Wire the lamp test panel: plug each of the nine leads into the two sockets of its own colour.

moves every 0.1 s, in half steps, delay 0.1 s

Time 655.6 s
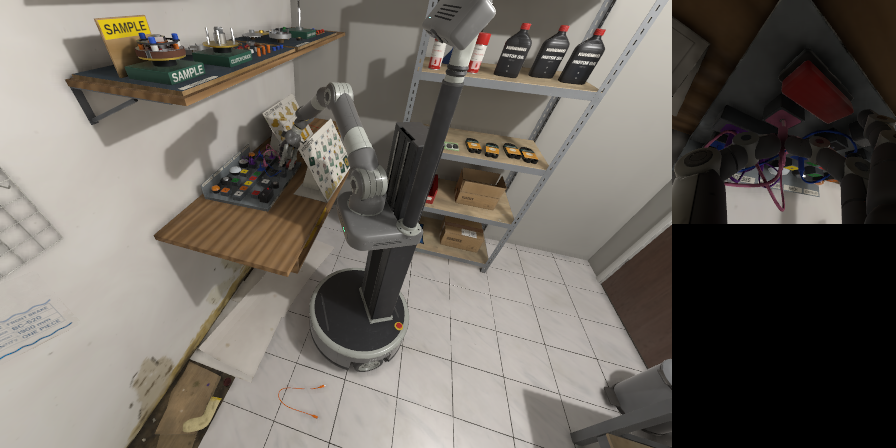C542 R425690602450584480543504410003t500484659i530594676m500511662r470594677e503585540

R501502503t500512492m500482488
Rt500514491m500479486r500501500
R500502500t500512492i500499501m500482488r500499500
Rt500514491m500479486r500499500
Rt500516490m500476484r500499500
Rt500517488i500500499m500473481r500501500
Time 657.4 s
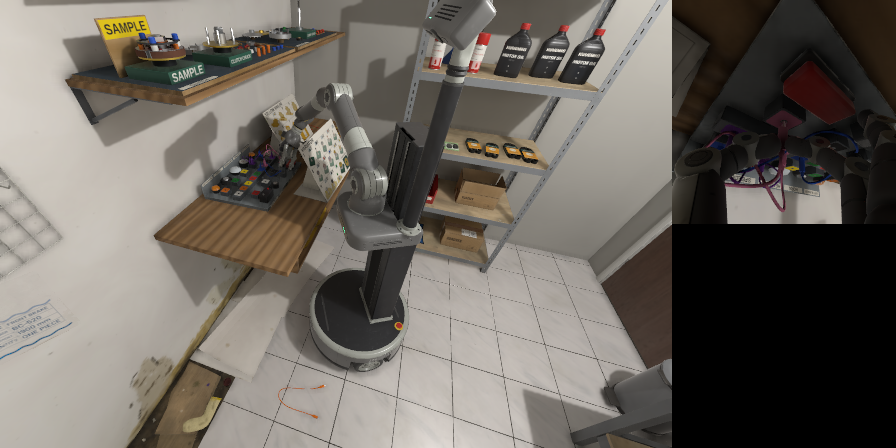C542 R424691602450584479543504410003t500485659i530595676m500511661r470594677e503586541

R512508506
R509508505
R506506501
hold
hold
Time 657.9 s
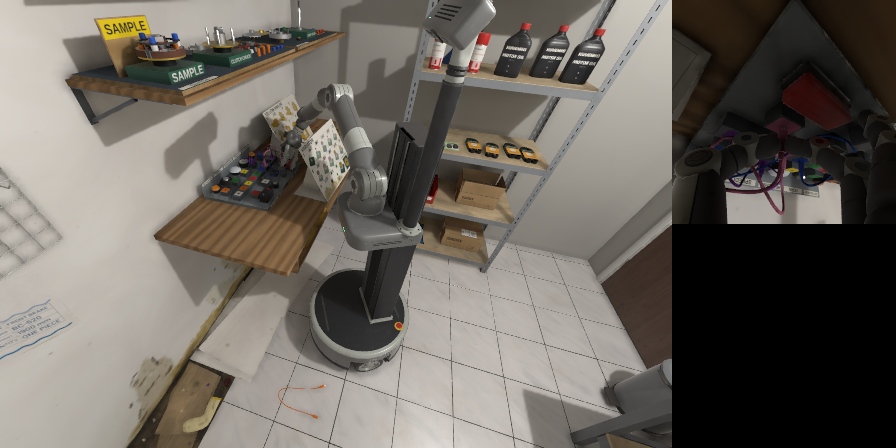C542 R426691603450584479543503410003t500484660i530595676m500511661r470594677e503587542

hold
R504506500497500505500t500525481m500464470
R504508500494500511500t500526480m500462468
R504510500495500509500
R503512499m500462467
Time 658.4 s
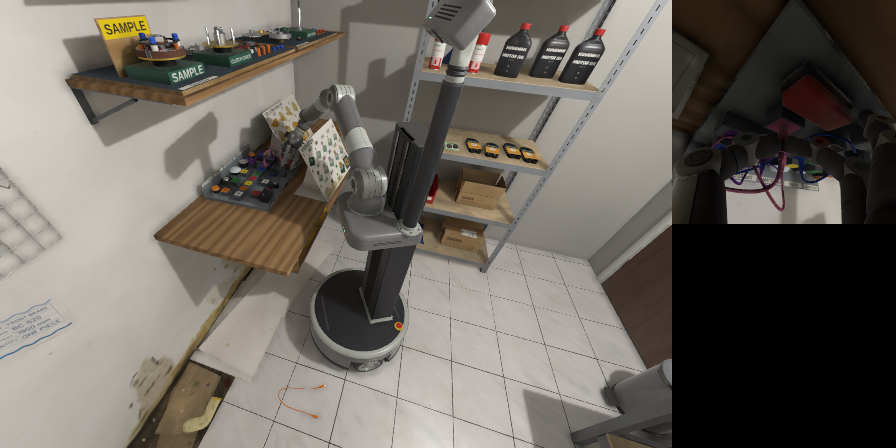C542 R427692603445581477543504410003t500484660i530595676m500511661r470594677e505588543

R501512498
R501516498
R501518498
R499516497
R501516498
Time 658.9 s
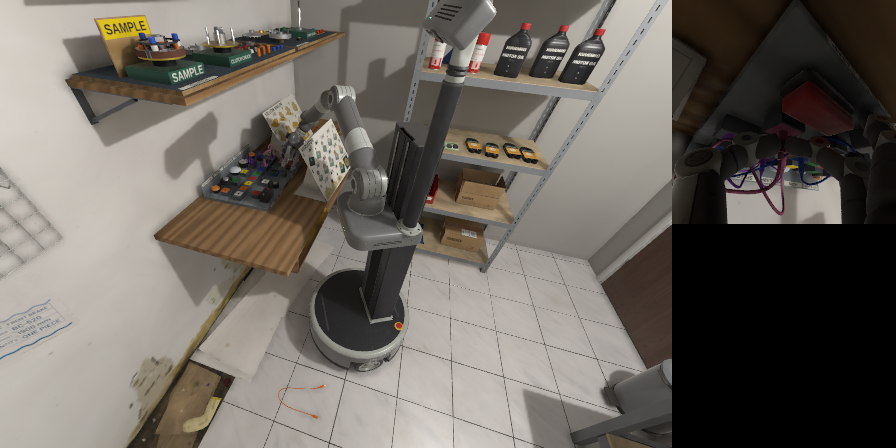C542 R427693603445580477543504410003t500484660i530595676m500511661r470594677e506589544

R501518498
hold
R501520498
hold
hold
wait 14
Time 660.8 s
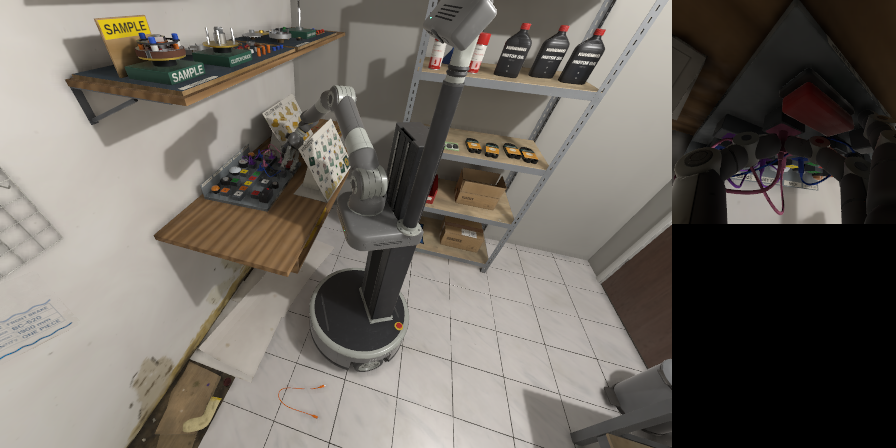C542 R426693603444580477543504410003t500484660i530595676m500511661r470594677e506589544

hold
hold
hold
hold
hold
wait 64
